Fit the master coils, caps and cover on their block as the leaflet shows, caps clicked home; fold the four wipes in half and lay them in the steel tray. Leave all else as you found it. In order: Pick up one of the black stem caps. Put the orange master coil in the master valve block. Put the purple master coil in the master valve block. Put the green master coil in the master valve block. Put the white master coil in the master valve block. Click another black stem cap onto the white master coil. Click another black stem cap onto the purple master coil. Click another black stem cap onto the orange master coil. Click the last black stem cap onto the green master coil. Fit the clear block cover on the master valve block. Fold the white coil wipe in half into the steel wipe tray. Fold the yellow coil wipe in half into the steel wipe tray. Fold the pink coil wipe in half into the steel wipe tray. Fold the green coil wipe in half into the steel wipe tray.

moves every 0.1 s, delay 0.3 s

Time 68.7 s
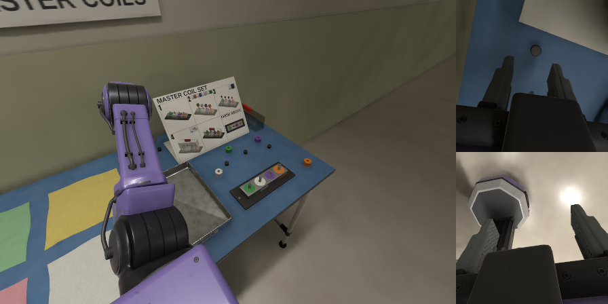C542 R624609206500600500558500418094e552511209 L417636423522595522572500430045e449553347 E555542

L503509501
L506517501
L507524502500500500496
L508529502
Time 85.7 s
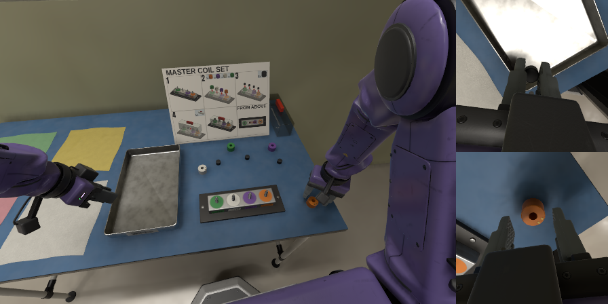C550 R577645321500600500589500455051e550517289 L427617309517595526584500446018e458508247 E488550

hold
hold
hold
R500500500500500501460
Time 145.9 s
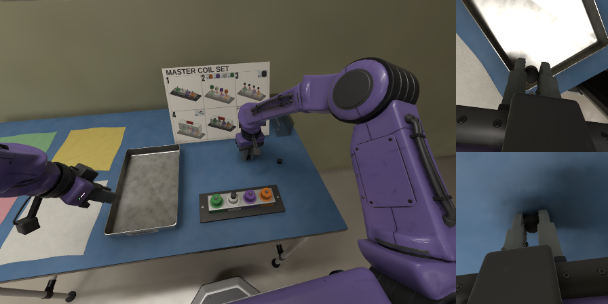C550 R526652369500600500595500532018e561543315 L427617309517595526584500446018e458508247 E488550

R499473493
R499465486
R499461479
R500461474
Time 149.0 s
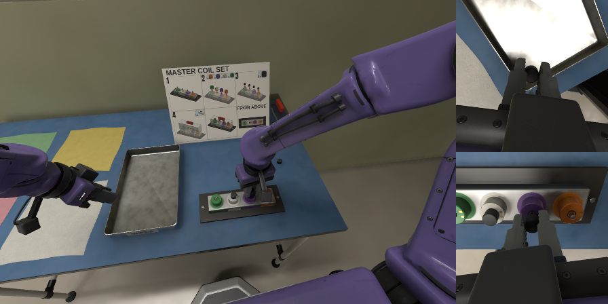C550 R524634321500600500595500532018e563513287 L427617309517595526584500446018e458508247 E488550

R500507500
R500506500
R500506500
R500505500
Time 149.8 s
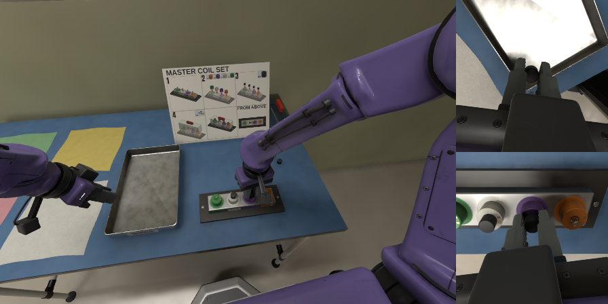C550 R524638322499600500595500532018e561515289 L427617309517595526584500446018e458509247 E488550

R500504500
R500503500
R500501500
R500500500
R500498500
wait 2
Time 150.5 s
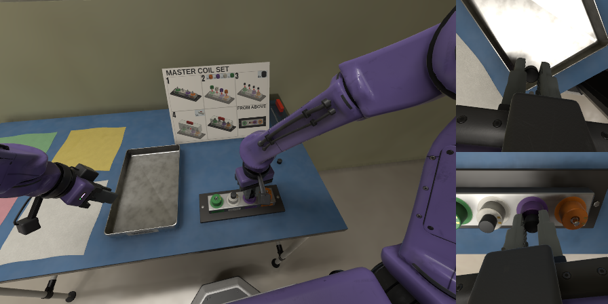C550 R524638322499600500595501532018e561515289 L427617309517595526584500446018e458509247 E488550

hold
R500497500500500499514
hold
hold
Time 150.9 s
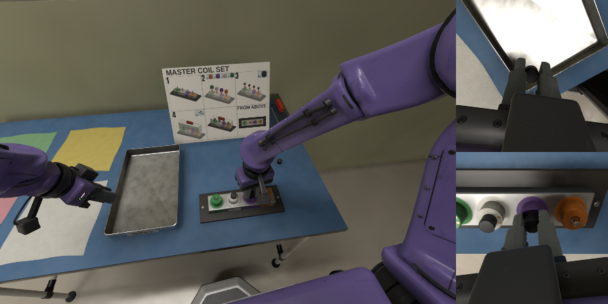C550 R524638321499600500595501532018e561515289 L427617309517595526584500446018e458508247 E488550

hold
hold
hold
R500496500
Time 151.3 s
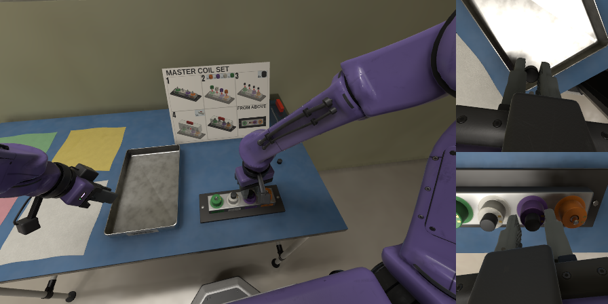C550 R524637321500600500595500532032e561514289 L427617309517595526584500446018e458508247 E488550

R501491500
R504484504
R508479510e521496493
R516480520
R523485529500500500503
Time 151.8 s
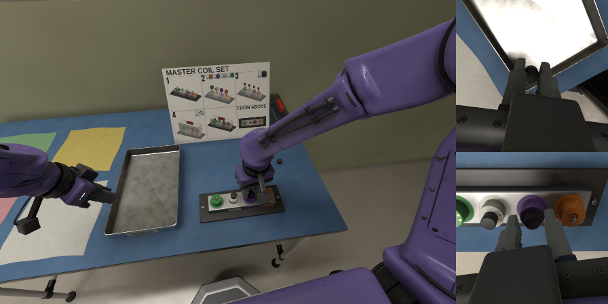C550 R524635322500600500595500532032e562514288 L427617309517595526584500446018e458508247 E488550

R530494537
R534503542
R536508545
R537510547
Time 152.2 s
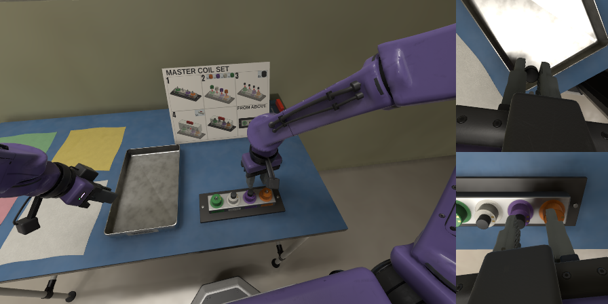C550 R529629328500600500595500532035e569513287 L427617309517595526584500446018e458508247 E488550

R537511547
R537511547501500500504
R537512546e519524522
R535513544501500500503e517525521
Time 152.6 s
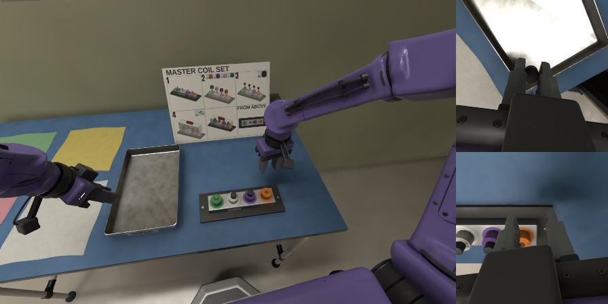C550 R541631343500600499595501532035e576518293 L427617309517595526584500446018e458508247 E488550

R530518537e513525521
R523523528e507524520
R514530517
R506534509501501500497
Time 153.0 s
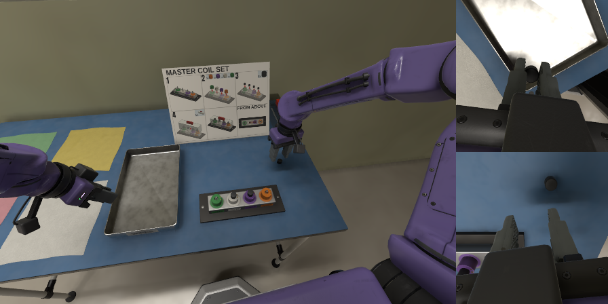C550 R553635358499600499595501532040e582526300 L427617309517595526584500446018e458508247 E488550

R501532503
R499528501
R499520500
R500514500
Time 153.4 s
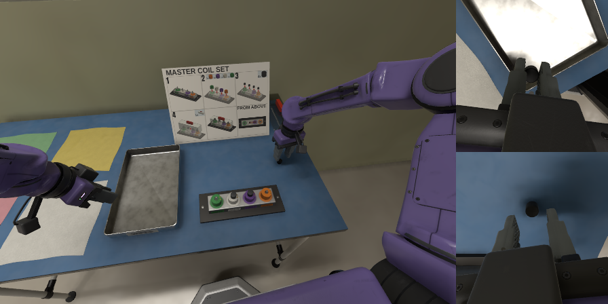C550 R558645364499600500595501532037e583533307 L427617309517595526584500446018e458508247 E488550

hold
hold
hold
hold
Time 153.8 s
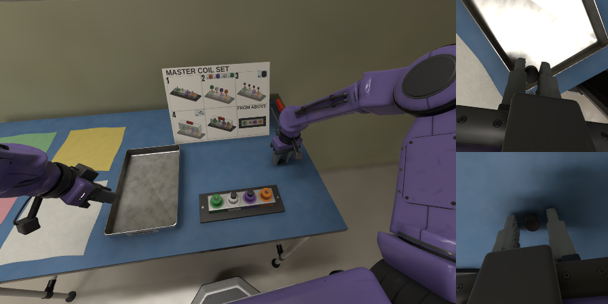C550 R557652364500600500595500532037e582537310 L427617309517595526584500446018e458508247 E488550

hold
R500500500500500500463
hold
hold
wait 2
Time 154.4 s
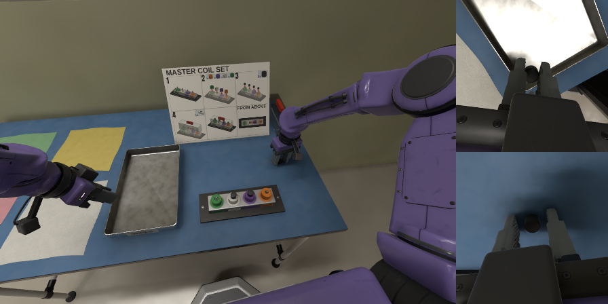C550 R558652364500600500595500532028e582538310 L427617309517595526584500446018e458508247 E488550

hold
R500496500
R500491499
R499482497
R497474494
R494466489
R491462483
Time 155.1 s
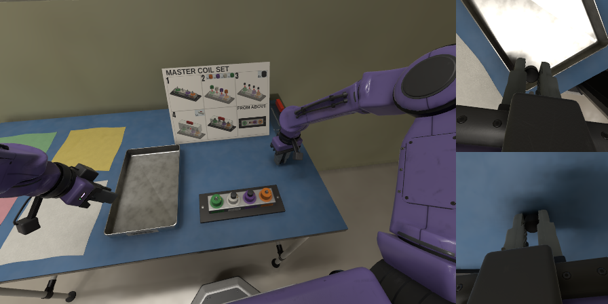C550 R558651364500600500595500532018e582537310 L427617309517595526584500446018e458508247 E488550

R489461478e503474475
R487463475e503475474
R486469471
R484476468
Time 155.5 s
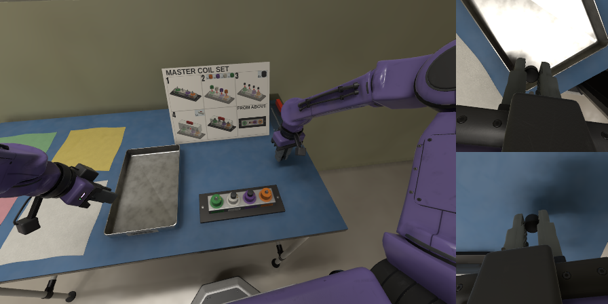C550 R556642361499600501595500532018e582530304 L427617309517595526584500446018e458508247 E488550

R482484464
R481490462
R479495459
R479498457
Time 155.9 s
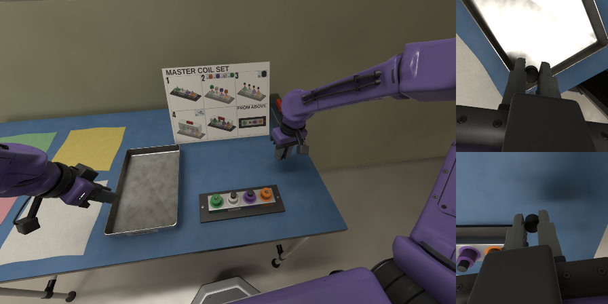C550 R552631352500600501595500532018e583522295 L427617309517595526584500446018e458508247 E488550

R478499456
R479500457
R481502462e491491487
R485506470499500500500
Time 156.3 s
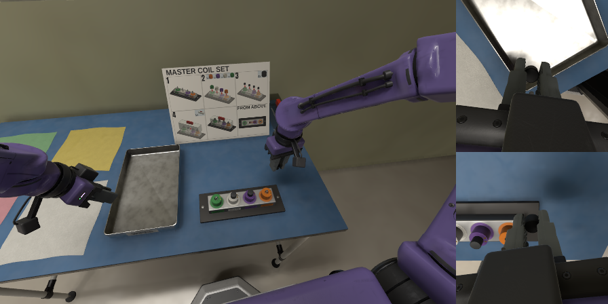C550 R545628339500600501595500532018e580516288 L427617309517595526584500446018e458508247 E488550

R490511481
R495514490
R498513496
R500511499
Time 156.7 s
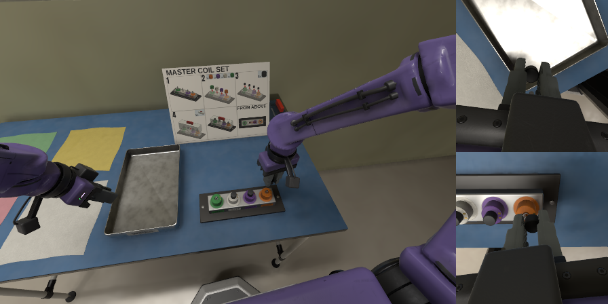C550 R539629326500600501595500532018e576512283 L427617309517595526584500446018e458509247 E488550

hold
R500503500
hold
hold
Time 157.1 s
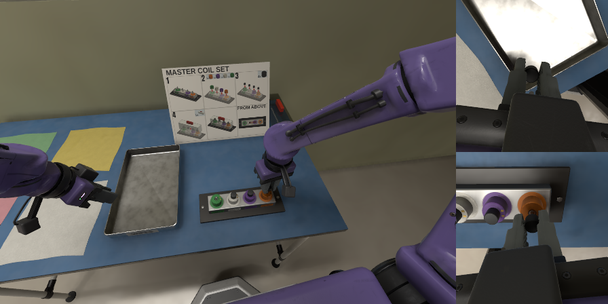C550 R537633324500600500595500532018e573513285 L427617309517595526584500446018e458508247 E488550

R500501500
R500502500
R500504500
R500505500
R500506500
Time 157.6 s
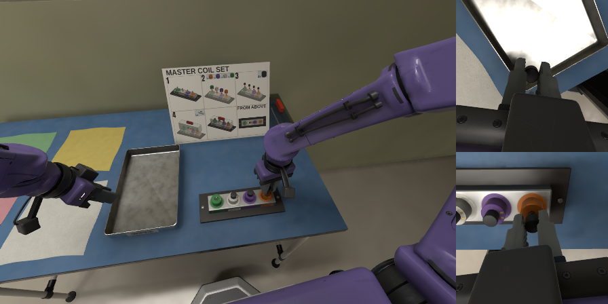C550 R537634324500600500595500532018e573513286 L427617309517595526584500446018e458508247 E488550

R500506500
R500506500
R500507500
R500507500
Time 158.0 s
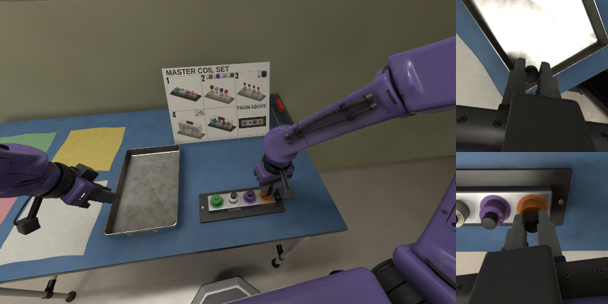C550 R537636324500600500595500532018e572513287 L427617309517595526584500446018e458508247 E488550

R500506500
R500506500
hold
R500506500
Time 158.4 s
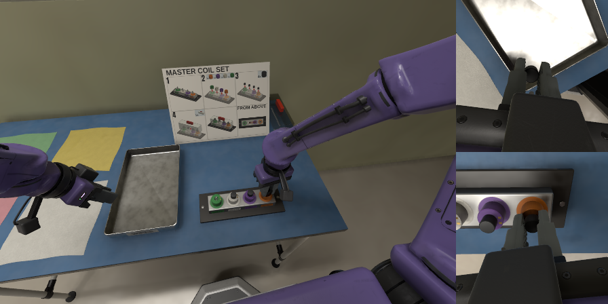C550 R537637324500600500595500532018e571514288 L427617309517595526584500446018e458508247 E488550

hold
hold
R500507500
hold
R500508500
R500509500
hold
R500510500
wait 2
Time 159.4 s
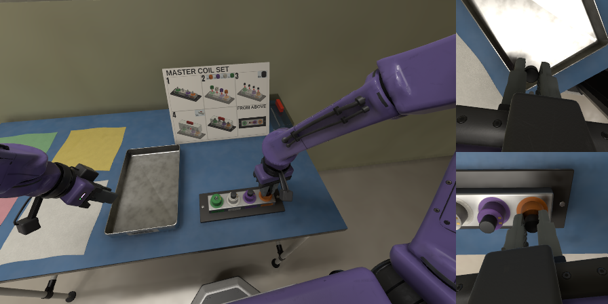C550 R537638324500600500595500532018e570514289 L427617309517595527584500446018e458509248 E488550

R500509500
R500508500
R500506500
R500504500
R500502500
R500500500
R500499500
R500498500
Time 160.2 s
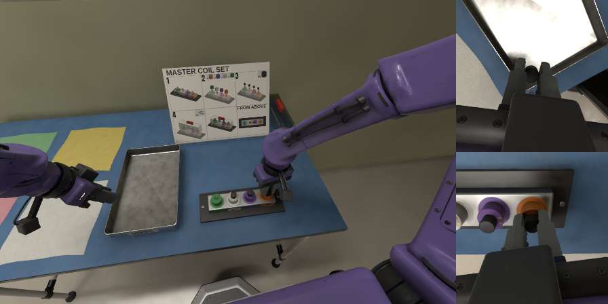C550 R537637324500600500595500532018e570514288 L427617309517595526584500446018e458509247 E488550

hold
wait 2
R500497500500500500514
hold
R500498500
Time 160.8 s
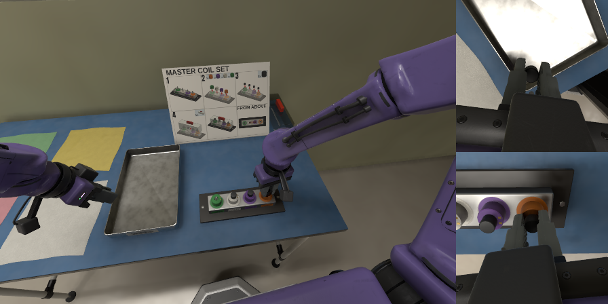C550 R537637323500600500595500532018e571514288 L427617309517595526584500446018e458508247 E488550

hold
hold
hold
hold
